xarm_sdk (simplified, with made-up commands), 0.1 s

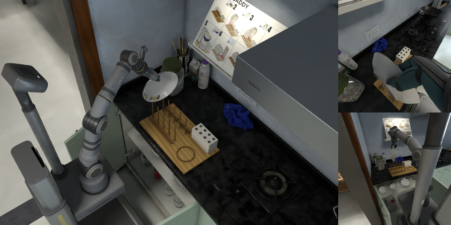R 522 109 1159, 47 45 -76, 25 -89 -37, 0, tips 16 34 104, 18 45 105, 7 43 104. Base. Camera -147 -886 2323, 39 51 -77, 80 -60 0
arm.set_servo_cartesian([522.1, 108.9, 1158.7, -153.9, -32.2, 1.3])
arm.set_gripper_position(0)
arm.move_thumb(15.8, 33.9, 103.8)
arm.move_index(17.8, 44.6, 105.2)
arm.move_middle(6.8, 42.6, 103.9)
base.move(0.0, 0.0, 0.0)

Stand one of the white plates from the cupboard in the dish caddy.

arm.set_servo_cartesian([533.3, 117.8, 1152.5, -153.7, -33.5, 0.5])
arm.set_gripper_position(6)
arm.move_thumb(16.7, 58.0, 90.9)
arm.move_index(16.0, 28.0, 97.4)
arm.move_middle(4.0, 32.3, 97.5)
base.move(0.1, 0.0, 0.0)
